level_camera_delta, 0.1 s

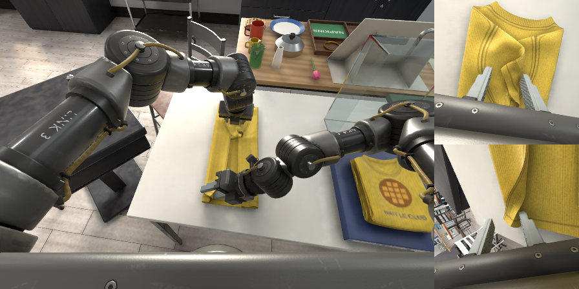R -18 574 215, -69 72 10, 71 70 -10, 44. L 68 578 501, 6 93 37, 99 0 -15, 49. Base. Head 0 56. Camera 617, 0 83 56, 100 0 0

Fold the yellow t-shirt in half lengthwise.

R508500498499500491500 L510499498501501496500 B500500500 E499500
